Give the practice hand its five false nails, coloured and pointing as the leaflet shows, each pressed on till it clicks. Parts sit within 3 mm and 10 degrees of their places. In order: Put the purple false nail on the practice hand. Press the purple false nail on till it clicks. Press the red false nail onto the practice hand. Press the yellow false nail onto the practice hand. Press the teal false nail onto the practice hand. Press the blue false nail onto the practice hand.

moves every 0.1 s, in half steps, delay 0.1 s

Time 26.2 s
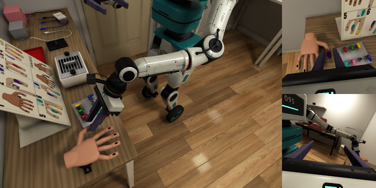C551 R475574435574512434435491425128e462599536 L455632317447580474454499589032e561577362

hold
hold
L502498498500500500468
L503498496
hold
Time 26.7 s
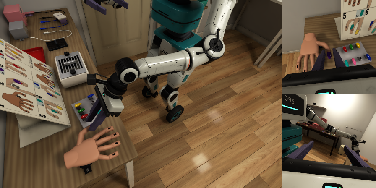C551 R475574435574513434435491425128e462599536 L455632316446580474455499589032e561577362

hold
hold
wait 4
L500506500
L500512500
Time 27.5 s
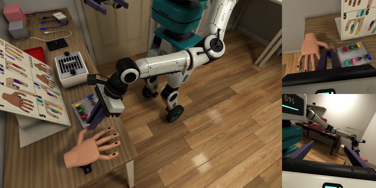C551 R475574435574512434435491425128e462599536 L455632316446580474455498589016e561577362

L500518500
L500522500
R498502498 L500524500
hold
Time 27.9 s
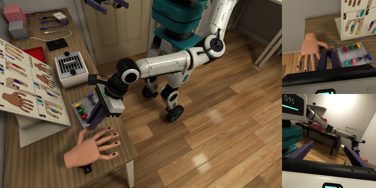C551 R475574436574512434435491425128e462599536 L455632316446580474455498589016e561577362

hold
hold
L500512500
L500506498
L500502498
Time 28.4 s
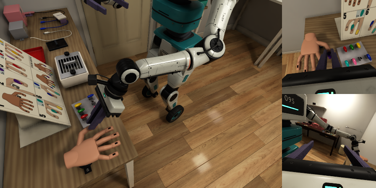C551 R475574436574512434435491425128e462599536 L455632316446580474455498589016e561577362

L500498498
hold
hold
L500498500500500500510
L500498500500500500508
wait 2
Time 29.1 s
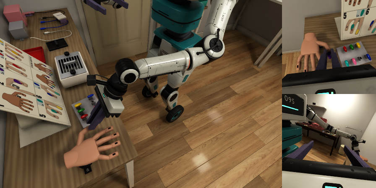C551 R475574435574513434435491425128e462599536 L455632316447581475455498589019e561577362

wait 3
L500500500
hold
hold
L500492500
L498484500
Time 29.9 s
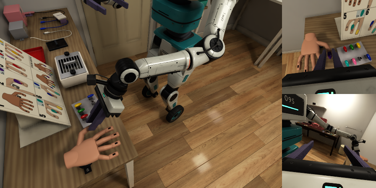C551 R475574435574513434435491425128e462599536 L455632316447581475455498589024e561577362

L495476505498498500500
L490472513498496502500
L481470525500494502500
L472478534500490502500
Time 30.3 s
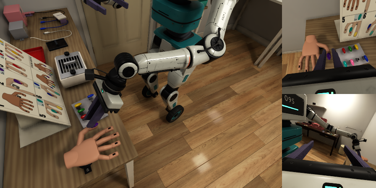C551 R475574435574513434435491425128e462599536 L453625319446580473452498588024e560575362

L465502541498490502500
L463526543498490502500
L465538541498490502500
L469538538498490502500
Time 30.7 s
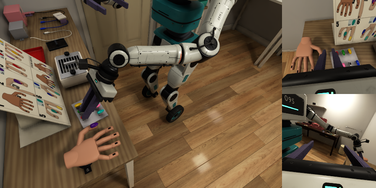C551 R475574435574513434435491425128e462599536 L446628327447579468446498584024e554578366

L476528529498492502500
L484518518
L493510509
hold
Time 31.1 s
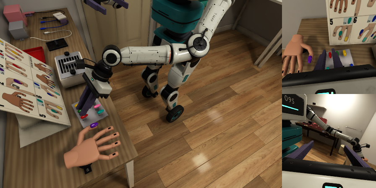C551 R475574436574513434435491425128e462599536 L442633333448578465443498582024e551580369

hold
L496512497
L493524493
L493530495
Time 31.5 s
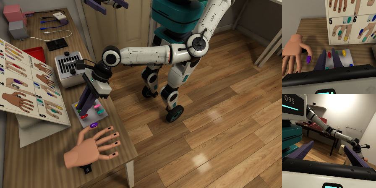C551 R475574436574513434435491425128e462599536 L441635332448578465443498582024e549581370

L495530495
L498524498
L498516500
hold
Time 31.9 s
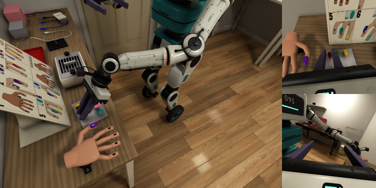C551 R475574435574513434435491425128e462599536 L440641332448578465443498582024e548582372

hold
hold
L502500498500498500476
hold
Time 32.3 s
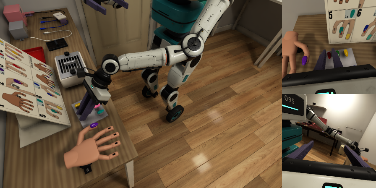C551 R475574435574513434435491425128e462599536 L440642331448578465442498582024e548582372

L502500498
hold
hold
hold
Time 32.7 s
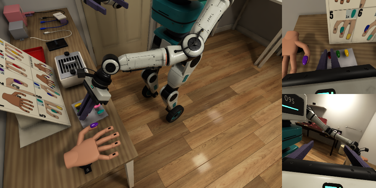C551 R475574435574513434435491425128e462599536 L440642331448578465442498582013e548582372

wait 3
L500492500
L502482500
L515460494500502500500
L533440490500504500500
